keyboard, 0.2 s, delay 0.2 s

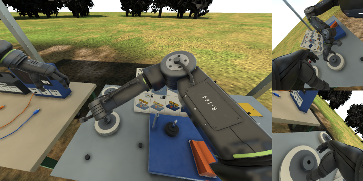R -173 450 295, 0 100 0, -33 0 94, 70, tips 13 -2 104, 20 81 106, 5 81 105, -8 34 56, -18 33 50. L -329 235 285, 0 100 0, -95 0 -30, 70, tips 13 2 104, 20 -81 105, 5 -80 105, -8 -34 56, -18 -33 50. Base. Camera 544, 0 66 75, 100 0 0

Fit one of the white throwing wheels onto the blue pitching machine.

L> x1
